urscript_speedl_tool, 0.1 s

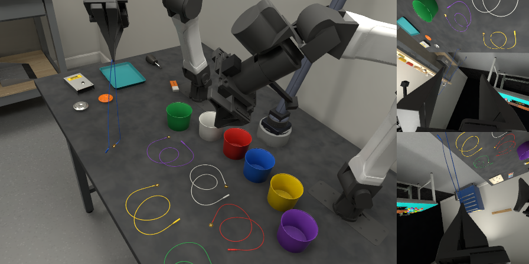R -154 318 601, 14 68 -72, 99 -5 15, 0. L 80 381 516, -64 72 27, -8 28 -96, 69. Camera 633, 6 65 76, 100 -8 0

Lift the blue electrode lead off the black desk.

speedl(in_tool([-0.071, 0.182, 0.027, -0.37, -0.25, -0.30]), a=5) # right
rq_move(255) # right
speedl(in_tool([-0.062, -0.018, 0.005, 0.36, -0.47, 0.44]), a=5) # left
rq_move(31) # left
